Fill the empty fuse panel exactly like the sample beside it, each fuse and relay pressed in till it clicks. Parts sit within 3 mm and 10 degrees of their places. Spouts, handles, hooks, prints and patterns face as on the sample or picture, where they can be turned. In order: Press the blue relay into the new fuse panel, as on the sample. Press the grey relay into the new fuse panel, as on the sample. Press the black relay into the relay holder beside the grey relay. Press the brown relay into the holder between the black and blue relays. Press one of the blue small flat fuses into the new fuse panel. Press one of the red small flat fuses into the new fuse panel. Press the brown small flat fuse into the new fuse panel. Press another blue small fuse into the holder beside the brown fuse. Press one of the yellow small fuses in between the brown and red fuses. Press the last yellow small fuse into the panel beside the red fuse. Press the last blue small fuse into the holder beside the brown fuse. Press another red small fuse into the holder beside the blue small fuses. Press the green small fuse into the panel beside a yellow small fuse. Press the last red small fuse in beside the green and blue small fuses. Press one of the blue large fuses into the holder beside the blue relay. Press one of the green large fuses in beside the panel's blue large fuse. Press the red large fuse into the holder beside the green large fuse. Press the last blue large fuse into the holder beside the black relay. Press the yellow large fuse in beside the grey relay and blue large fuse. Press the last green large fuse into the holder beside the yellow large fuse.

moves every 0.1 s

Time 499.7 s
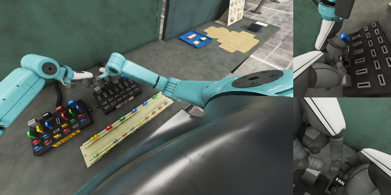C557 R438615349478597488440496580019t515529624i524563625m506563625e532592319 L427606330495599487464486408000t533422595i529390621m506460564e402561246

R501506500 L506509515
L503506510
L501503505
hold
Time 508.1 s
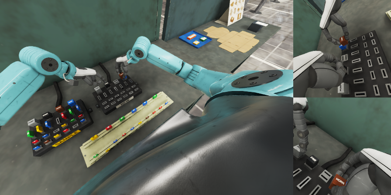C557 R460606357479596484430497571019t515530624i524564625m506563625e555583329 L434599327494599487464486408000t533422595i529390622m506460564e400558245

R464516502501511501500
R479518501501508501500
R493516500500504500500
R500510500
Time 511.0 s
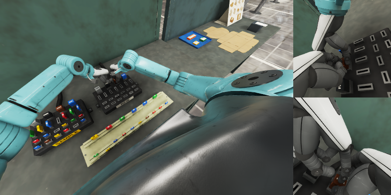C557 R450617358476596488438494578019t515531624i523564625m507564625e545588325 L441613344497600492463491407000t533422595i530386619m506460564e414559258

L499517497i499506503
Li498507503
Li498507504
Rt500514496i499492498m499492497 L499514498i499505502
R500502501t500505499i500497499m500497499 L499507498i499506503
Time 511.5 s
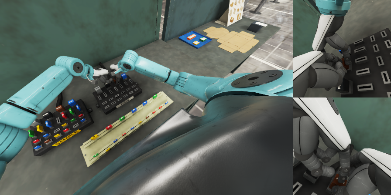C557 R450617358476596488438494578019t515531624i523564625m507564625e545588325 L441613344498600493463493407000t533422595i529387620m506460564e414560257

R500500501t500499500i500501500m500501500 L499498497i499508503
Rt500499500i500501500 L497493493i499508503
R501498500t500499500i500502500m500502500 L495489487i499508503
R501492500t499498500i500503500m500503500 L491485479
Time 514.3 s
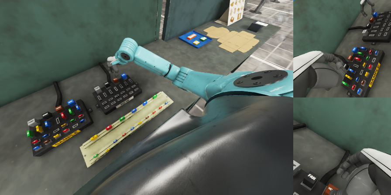C557 R451605358477596488438495578035t515522624i523572625m507572625e544584328 L393574247500600500522500402000t533422595i529390621m506460564e391534152

hold
B497500502
B487500506
R500499499 B473501513
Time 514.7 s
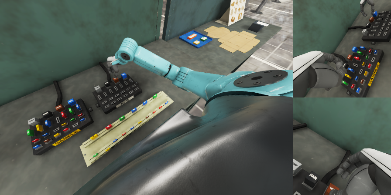C557 R451605357477597487438495578035t515522624i523572625m507572625e545584327 L394574247500600500522500402000t533422595i529390621m506460564e392534151

B460503519
B450503524
B443503527
B441503528
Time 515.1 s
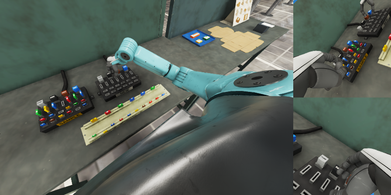C557 R451604357477597488438495578035t515522624i523572625m507572625e544584328 L393574247500600500522500402000t533422595i529390621m506460564e391534152

B443503527
B448502525
B455502522
B466502516
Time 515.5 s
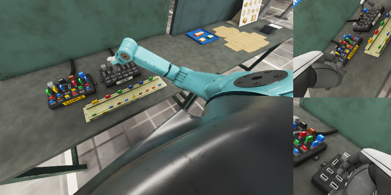C557 R450604358477597488438495578035t515522624i523572625m507572625e544584328 L393574247500600500522500402000t533422595i529390621m506460564e391534152

B480501510
B493500504
hold
hold
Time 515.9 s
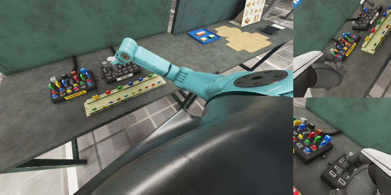C557 R450605357477597488438495578035t515522624i523572625m507572625e544584328 L393574247500600500522500402000t533422595i529390621m506460564e391534152

hold
hold
hold
hold
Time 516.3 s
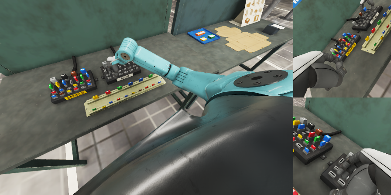C557 R450604358477596488438495578035t515522624i523572625m507572625e544584328 L393574247500600500522500402000t533422595i529390621m506460564e391534152

R510502501501501499500t500503500i500496500m500496500
R521504501t500508500i500491500m500491500
R535508502502502498500t500502500i500499500m500499500
R545510503503504496500t500509499i500496499m499496499
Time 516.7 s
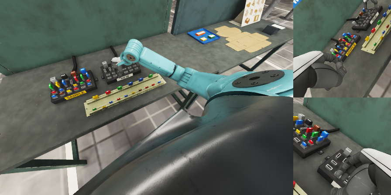C557 R459606358478597490439494579025t515527624i524566626m507567625e552585327 L393574247500600500522500402000t533422595i529390621m506460564e391534152

R550511503503504495500t500502500i500495500m500495500
R551511503503504496500t500503500i500495500m500495500
R551511503503504496500i500499500m500499500
R551511503503504495500t500507499i500497499m500497499
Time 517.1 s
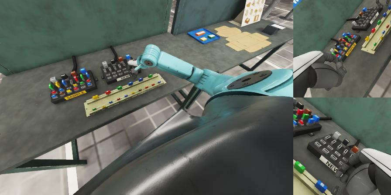C557 R478610360483598496444494582018t515530624i524563625m507563625e572583324 L393574247500600500522500402000t533422595i529390621m506460564e391534152

R551511503503503495500t500500501i500499500m500499500
R551512504503503495500t500502500i500498500m500498500
R551512504503504496500t501509497i499495498m500495498e544470489
R550512503503504496500t500499500i500501500m500500501
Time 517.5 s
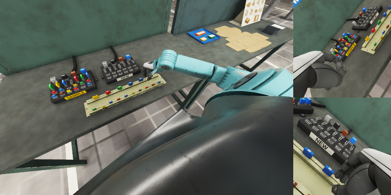C557 R504616362490599502448493585010t516535623i523560625m506560625e592574319 L393574247500600500522500402000t533422595i529390621m506460564e391534152

R547510503502504496500t500497501i500502501m500501501
R541509503502503496500t499495502
R530507502502502497500m500501500
R519505501501502498500
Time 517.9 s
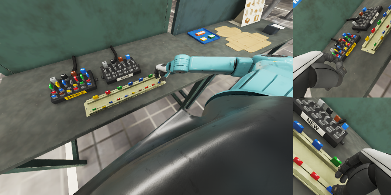C557 R521620363495600506452493587015t515532625i523562626m507561625e604558316 L393574247500600500522500402000t533422595i529390621m506460564e391534152

R509502501
R503501500500500499500
R501500500
hold
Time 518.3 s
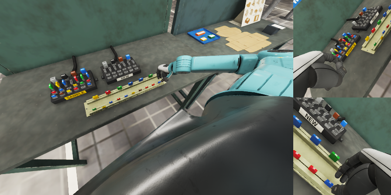C557 R524620363497600506452493588015t515532625i523562626m507561625e605555316 L393574247500600500522500402000t533422595i529390621m506460564e391534152

hold
R497502497
R493505494
R493507495
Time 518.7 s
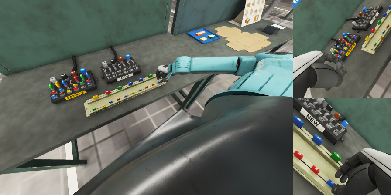C557 R522621362497600506452493588015t515532625i523562626m507561625e604558316 L393574247500600500522500402000t533422595i529390621m506460564e391534152

R496508497t500504500i500497500m500497500
R499507498t500506500i500494500m500495500
R500504500t500506500m500495500
R500502500t500506500i500494500m500495500
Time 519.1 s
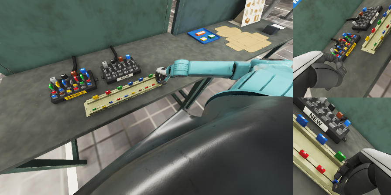C557 R521624361497600506452493588005t515537625i523557626m507557625e603562315 L393574247500600500522500402000t533422595i529390621m506460564e391534152

Rt500506500i500494500m500495500
Rt500502499i500498499m500499499
Rt501507497i499497498m500497498
R500501500t501513495i499495497m499495497
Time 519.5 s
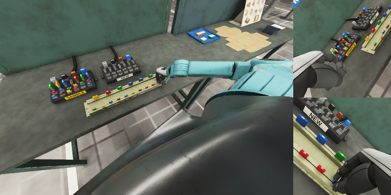C557 R521624361497600506452493588002t515538625i524555626m507556625e603562315 L393574247500600500522500402000t533422595i529390621m506460564e391534152

R500499501t502515494i499493497m499494497
R499493501t502514495m499493497
R496486503
R486482511
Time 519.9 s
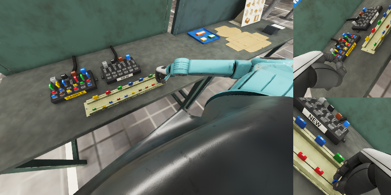C557 R521621362497600506452493588001t515539624i524554625m506555625e603561316 L393574247500600500522500402000t533422595i529390621m506460564e391534152

R474483520
R465485526
R460488529
R458490530
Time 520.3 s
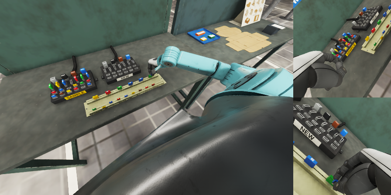C557 R509615370497600506452493588001t515539624i524554625m506555625e589574321 L393574247500600500522500402000t533422595i529390621m506460564e391534152

R458491531
R458494531
R459497530
R465501526
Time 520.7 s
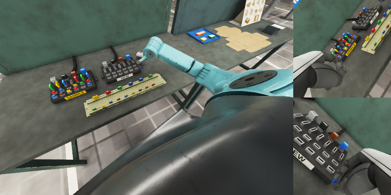C557 R489612385497600505452494587001t515539624i524554625m506555625e566580329 L393574247500600500522500402000t533422595i529390621m506460564e391534152

R472504521
R484509513
R494511506
R499508501
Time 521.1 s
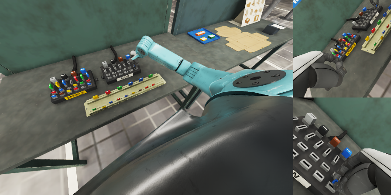C557 R481615391497600506452494587001t515539624i524554625m506555625e556581330 L393574247500600500522500402000t533422595i529390621m506460564e391534152

hold
hold
hold
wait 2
R500500501
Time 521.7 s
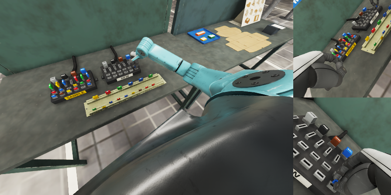C557 R481616391497600506452493588001t515539624i524554625m506555625e556581330 L393574247500600500522500402000t533422595i529390621m506460564e391534152

hold
R500500501
hold
hold
R500500499501502499500
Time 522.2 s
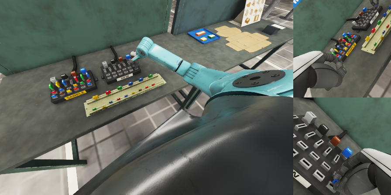C557 R481616391497600506452493588001t515539624i524554625m506555625e556581330 L393574247500600500522500402000t533422595i529390621m506460564e391534152

R500500499501504499500
R500501499
R500502499500501499500
R500504499
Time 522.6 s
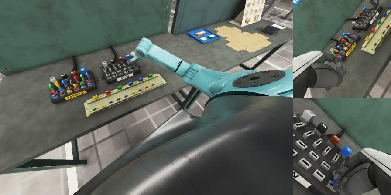C557 R481617391498600507455493589001t515539624i524554625m506555625e555582330 L393574247500600500522500402000t533422595i529390621m506460564e391534152

R500505500
R500505500
hold
hold
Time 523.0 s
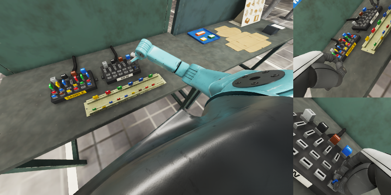C557 R481617391498600507455493589000t515539624i524554625m506555625e555582330 L393574247500600500522500402000t533422595i529390621m506460564e391534152

R501507499t504522491i497489495m499490494
R502510499t505532484i496484493m499485491
R502513499
R503515499t505532484i495484493
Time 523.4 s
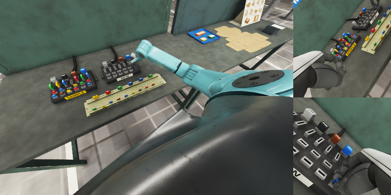C557 R481619391498600508455492589000t515540624i526552625m506554624e556582330 L393574247500600500522500402000t533422595i529390621m506460564e391534152

R502514499m499485492
Rt506531484
hold
hold
R503507500t503516493i497491496m500492496
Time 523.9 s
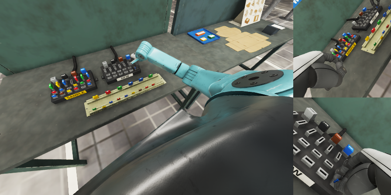C557 R481619391497600508455492589000t514541624i524554625m505554624e556583329 L393574247500600500522500402000t533422595i529390621m506460564e391534152

R503503500t501500500i500499500m500499500
R503502500t500499500i500500499m500501500
R503500500t500499500i500501500m500501500
R503493499t500498500m500502500
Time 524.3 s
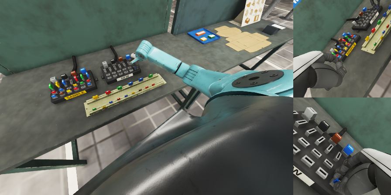C557 R481619391498600507455493589004t514539624i525557626m505557625e556582329 L393574247500600500522500402000t533422595i529390621m506460564e391534152

R505486497500500500500t500497500i500501500m500502500e507493504
R514485487t500494500i499504499m501505499
R524490475500499500500m501504500
R532497466t501496500m501502500
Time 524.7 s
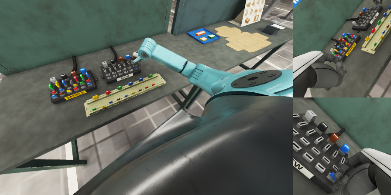C557 R487614385498600508455492589013t514534624i524561625m506562624e564581329 L393574247500600500522500402000t533422595i529390621m506460564e391534152

R536502461499499501500i500501500m501500501
R537505459
R537507460499499500500
R535509463499498500500
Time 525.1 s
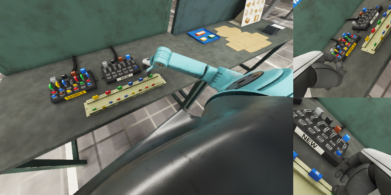C557 R502615368497600507454492588015t515532624i524562625m507562625e585578321 L393574247500600500522500402000t533422595i529390621m506460564e391534152

R531511467e540475485
R522511476
R513509485
R506506493499500500500
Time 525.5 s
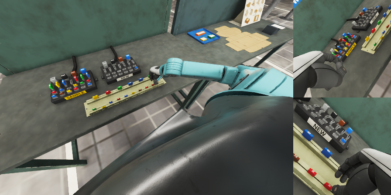C557 R512620357497600507453493588015t515532624i524562625m507562625e597570316 L393574247500600500522500402000t533422595i529390621m506460564e391534152

hold
hold
R497502498
R494505496
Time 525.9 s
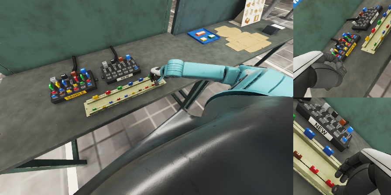C557 R512621357497600506453493588015t515532624i524562625m507562625e598570316 L393574247500600500522500402000t533422595i529390621m506460564e391534152

R494507497
R497509498t500501501i500497500m500497500
R499507499t500504501i500495500m500495500
R500505499t500504500i500495500m500495500
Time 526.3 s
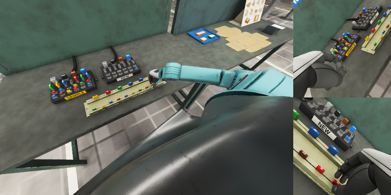C557 R511624356497600506453493588011t515533625i524559625m507559626e596574315 L393574247500600500522500402000t533422595i529390621m506460564e391534152

Rt500506500i500495500m500494500
Rt500506500i500495500m500494500
Rt500505500i500495500m500494500
Rt500503499i499498500m500498499
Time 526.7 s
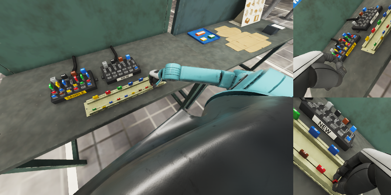C557 R511624356497600506453493588003t515537625i525555626m507554627e596574315 L393574247500600500522500402000t533422595i529390621m506460564e391534152

R500501500t501508497i498497498m499496497
R499500500t501513495i498495497m499494496
R498493501t501514494i499494497
R495485503t501514495i499493498m499493497
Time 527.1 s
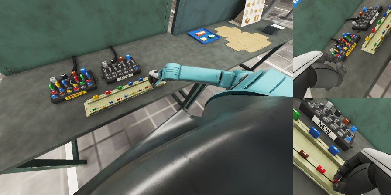C557 R511624355497600506453493588001t515538624i524554625m506554626e596574315 L393574247500600500522500402000t533422595i529390621m506460564e391534152

R483482511
R468482518
R459485523
R455488525
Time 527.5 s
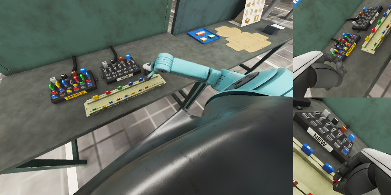C557 R499616362497600506453493588001t515538624i524554626m506554626e583580321 L393574247500600500522500402000t533422595i529390621m506460564e391534152

R453490525
R452491526
R452494526
R454497526
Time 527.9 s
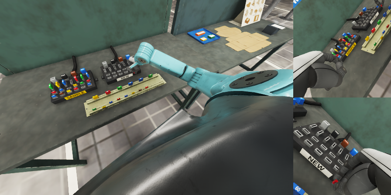C557 R478612373497600505452494588001t515538624i524554626m506554626e559584327 L393574247500600500522500402000t533422595i529390621m506460564e391534152

R459501523
R467504519
R480509512
R492512505
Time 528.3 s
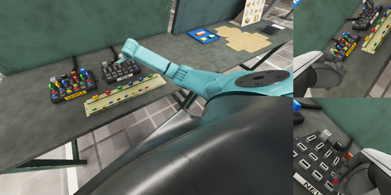C557 R464614381497600506452494588001t515538624i524554626m506554626e543583329 L393574247500600500522500402000t533422595i529390621m506460564e391534152

R499509501501500501500
hold
hold
hold
